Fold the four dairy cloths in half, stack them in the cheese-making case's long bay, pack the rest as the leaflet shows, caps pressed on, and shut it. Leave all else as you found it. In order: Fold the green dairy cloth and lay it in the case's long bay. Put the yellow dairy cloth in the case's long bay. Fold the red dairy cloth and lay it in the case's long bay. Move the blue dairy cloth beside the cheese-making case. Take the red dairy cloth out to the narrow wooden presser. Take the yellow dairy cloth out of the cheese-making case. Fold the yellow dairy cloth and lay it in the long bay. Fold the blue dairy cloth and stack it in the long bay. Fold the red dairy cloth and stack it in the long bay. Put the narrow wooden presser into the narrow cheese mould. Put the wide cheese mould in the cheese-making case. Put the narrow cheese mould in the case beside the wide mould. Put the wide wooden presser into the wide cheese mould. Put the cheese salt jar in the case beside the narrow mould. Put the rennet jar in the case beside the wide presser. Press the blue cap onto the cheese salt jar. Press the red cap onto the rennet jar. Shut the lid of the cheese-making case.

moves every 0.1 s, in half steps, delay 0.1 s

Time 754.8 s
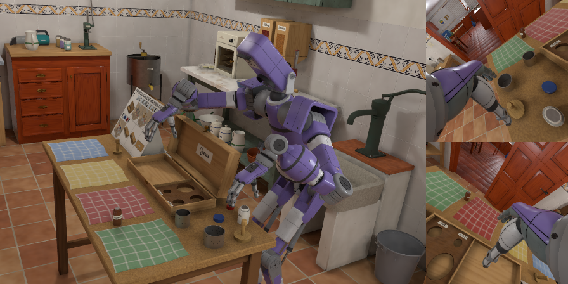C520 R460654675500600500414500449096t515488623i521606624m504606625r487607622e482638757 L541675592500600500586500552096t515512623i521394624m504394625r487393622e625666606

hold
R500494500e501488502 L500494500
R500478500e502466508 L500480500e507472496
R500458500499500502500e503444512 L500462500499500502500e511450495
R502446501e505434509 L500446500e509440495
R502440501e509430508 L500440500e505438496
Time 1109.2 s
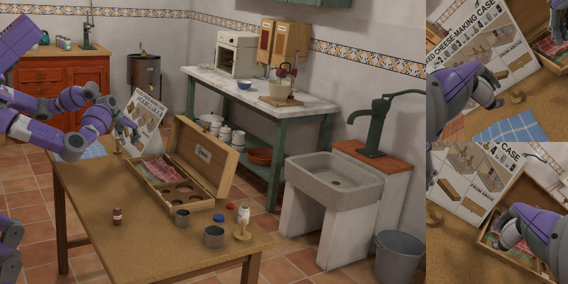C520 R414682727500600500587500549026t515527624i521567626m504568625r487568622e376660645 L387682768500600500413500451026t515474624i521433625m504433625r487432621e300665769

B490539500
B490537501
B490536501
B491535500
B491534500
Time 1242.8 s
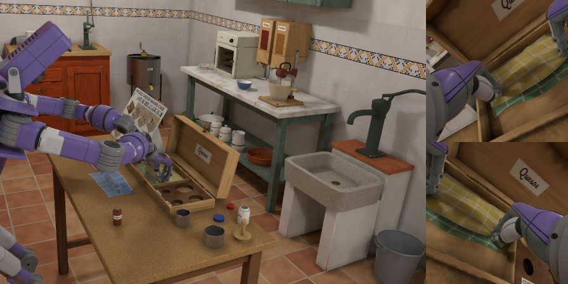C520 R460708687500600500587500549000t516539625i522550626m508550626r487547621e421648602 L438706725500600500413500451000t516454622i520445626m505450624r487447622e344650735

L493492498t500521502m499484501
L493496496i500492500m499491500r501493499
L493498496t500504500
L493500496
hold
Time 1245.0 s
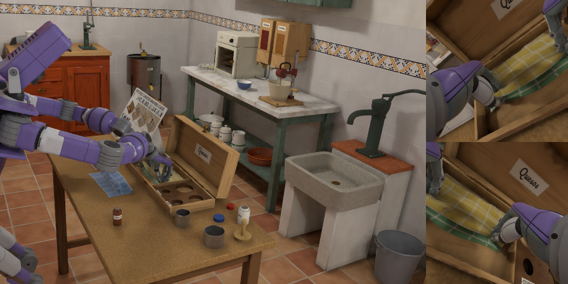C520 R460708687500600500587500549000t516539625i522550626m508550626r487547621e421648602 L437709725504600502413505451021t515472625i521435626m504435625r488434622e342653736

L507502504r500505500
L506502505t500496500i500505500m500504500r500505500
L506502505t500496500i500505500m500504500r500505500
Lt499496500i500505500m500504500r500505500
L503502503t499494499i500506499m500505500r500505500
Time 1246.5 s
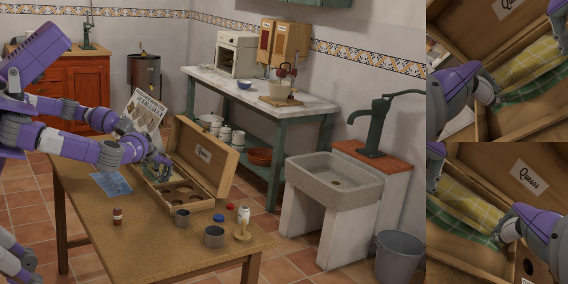C520 R460708687500600500587500549000t516539625i522550626m508550626r487547621e421648602 L439708726504600502413505451001t516468625i521454624m504450625r488453622e343651735

hold
hold
L496504501t503466485
L494506500t501475490i499509495m499501498r499495500
L493506498t499495497i500492500m498489500r499487501
R500502500 L493506496t499509500i500481501m499480502r499476502
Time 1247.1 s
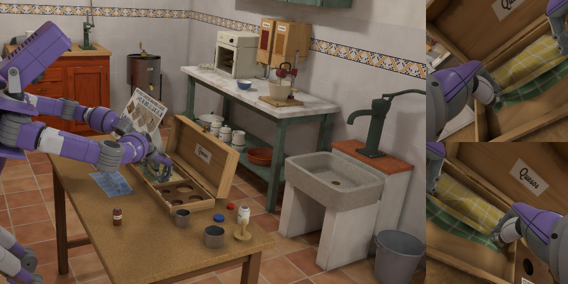C520 R460708687500600500587500549000t516539625i522550626m508550626r487547621e421648602 L438708726504600502413505451000t516466625i521452625m505451625r487452622e343651735

L491506498t499512500i501481501m499483501r500483500
L494504500t499515501i501481500m500484501r501490499
L493502498t500507500i500486499m500488500r501497498
L495502497t500501500m500491500
L498502499i500498500m500494500r500499500
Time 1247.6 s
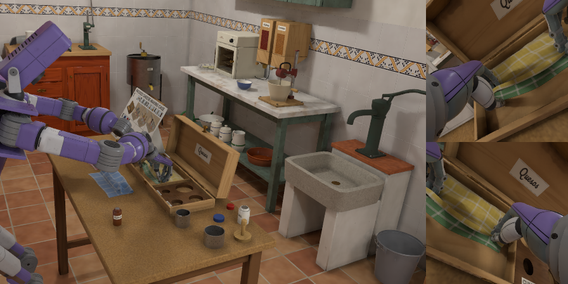C520 R460708687500600500587500549000t516539625i522550626m508550626r487547621e421648602 L436709725504600502413505451034t515478624i521428625m504429625r487431622e342652736

L498500499i500504501m500497501
Li500506501m500499501
Lm500500501
L500502500m500502501
Lm500502501
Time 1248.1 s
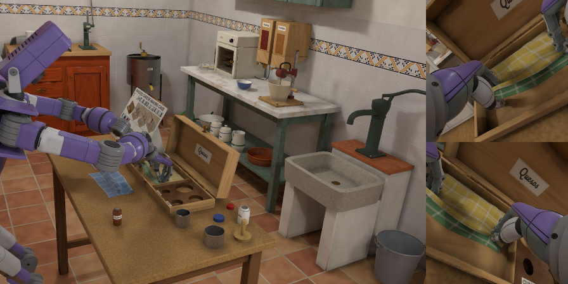C520 R460708687500600500587500549000t516539625i522550626m508550626r487547621e421648602 L436709724504600502413505451034t515476624i521429626m504426625r487430622e341652736

Li500502499m500503500
Lm500503500
L500502500499500502500i500501500
L503500503493500512500i500499500m500503500
L505496503486500523500
L504498501489500518500i500499500
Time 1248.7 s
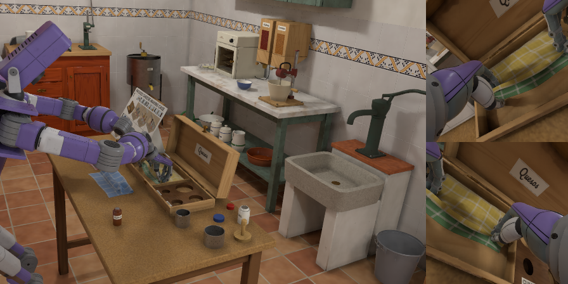C520 R460708687500600500587500549000t516539625i522550626m508550626r487547621e421648602 L436708725498600499413498451031t515476624i521431625m504429625r487430622e342651736

hold
hold
Lm499500501
L501502502t500498500i500502500m500503500r500503500
L504500505494500508500t500496500i500504500m500505500r500505500
L508500506490500515500t500496500i500504500m500505500r500505500
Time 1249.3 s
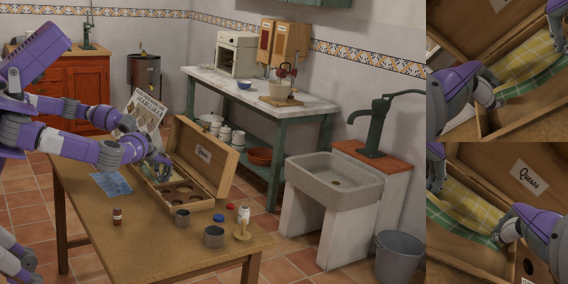C520 R460708687500600500587500549000t516539625i522550626m508550626r487547621e421648602 L436708724493600496413492451030t515476624i521430625m504431625r487430622e345650734

L509500503491500513500t500496500i500504500m500505500r500506500
L509500503496500507500t500496500i500504500
Lt500496500i500504500
L505502503t500498500i500501500r500504500
L501502502505500490500t501489497i500506498m500504499r500505500
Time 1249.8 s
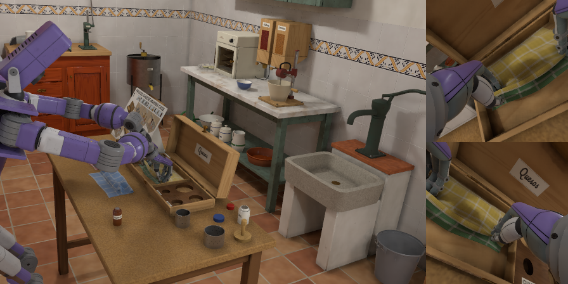C520 R460708687500600500587500549000t516539625i522550626m508550626r487547621e421648602 L438708725484598490414481452017t515470624i521437625m504438625r487438622e350648731

L498504499513500480500t500498499i500501500m500500501r500501500
L493506498515500475500t500491498i500504499m500501500r500502500e466510525
L495504497517500472500t500489497i500506499m500502499r500502500
L495506497517500472500t501490497i500506498
L495506497514500477500t500495498i500503499r500502500
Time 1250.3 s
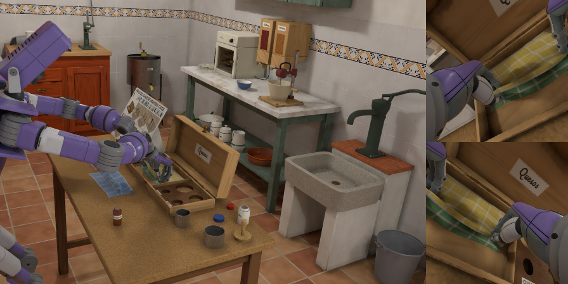C520 R460708687500600500587500549000t516539625i522550626m508550626r487547621e421648602 L438708726501600501413501451005t516461622i521442624m504440625r487442622e343651735

L498506499510500485500t499500500i500501500m500502500r500502500
Lt499503501i500500501m500501500
Lt499504502i500499501m500500501
hold
Lt499502501r500501500
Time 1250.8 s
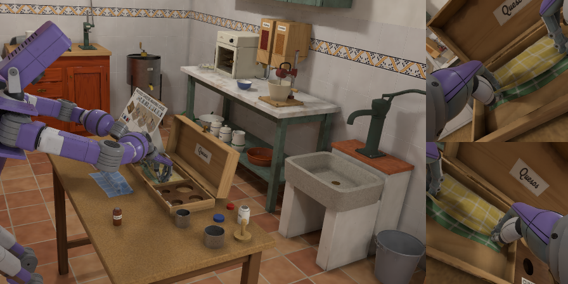C520 R460708687500600500587500549000t516539625i522550626m508550626r487547621e421648602 L438709725513599508414515452004t516462623i521443625m504442624r487445622e340654736

Lt499503501
L498504501t499505501i500496501m500497501r500497500
Lt499510501i500491501m500492501r500492500
L496504501t499514501i500489500m500489500r500487500
L496504499t499514501m500490500r500491499
L496506499499500502500t499514501i500495500m500493500r500492500
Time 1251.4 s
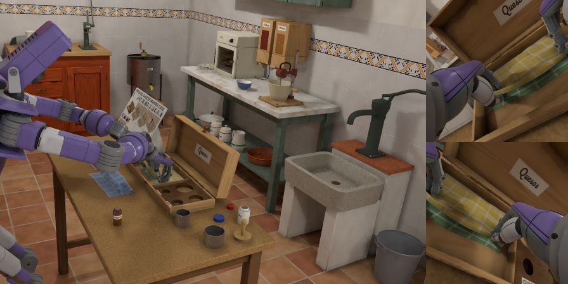C520 R460708687500600500587500549000t516539625i522550626m508550626r487547621e421648602 L437709725513599508414515452020t516468623i521433625m504433625r487436622e339654737

L495506497497500505500t499512501m500498500
L493506498t499512501
L493506498497500503500t499511502
Lt499510502
L496508499499500502500t499501501i500502500r500504500
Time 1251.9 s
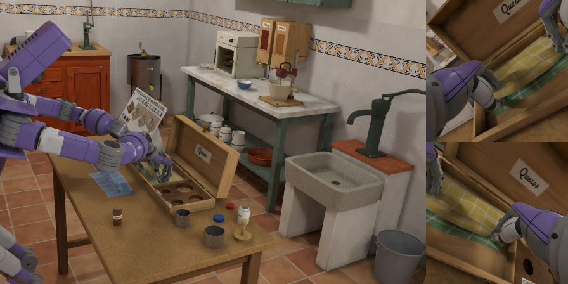C520 R460708687500600500587500549000t516539625i522550626m508550626r487547621e421648602 L436708724511599506413512451031t516476624i521430625m504430625r487430622e339653737

Lt500493499i500505499m500502499r500505500
Lt500488497i500508498m500504499
Lt501490498
Lt500496500i500502500m500502500r500502500
Lt499510503i500493502m500497501r500495500
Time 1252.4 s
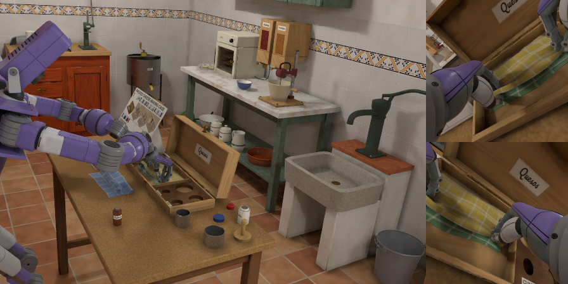C520 R460708687500600500587500549000t516539625i522550626m508550626r487547621e421648602 L435709724510599506413511451016t516466622i521438624m504433624r487435622e339653737

Lt499513503r500494500
Lt499514503m500496502
Lt499514502i500498500m500499501
Lt499513502
Lt498512501m500501499
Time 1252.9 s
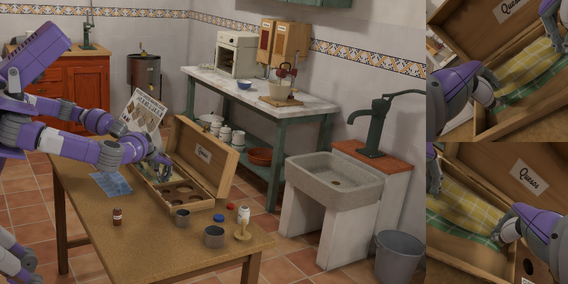C520 R460708687500600500587500549000t516539625i522550626m508550626r487547621e421648602 L436708724510599506413512451029t516474624i521430626m504429626r487429622e339653737

Lt498511501
hold
hold
L498506501498500507500
L501502502492500515500
L501500504491498517500
